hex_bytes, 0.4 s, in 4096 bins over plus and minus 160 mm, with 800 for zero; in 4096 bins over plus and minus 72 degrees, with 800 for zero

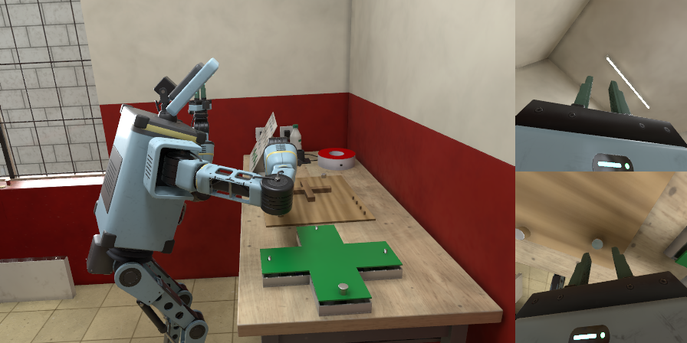R 61 555 1305, 1 100 0, 63 -1 -77, 38. L -280 157 1797, 5 -100 7, -55 -8 -83, 30. Base. Camera 635, -1 32 95, 100 5 0

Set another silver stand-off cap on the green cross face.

8187C88EA7FB7FE7CFA68800800800800800800B9D800800800
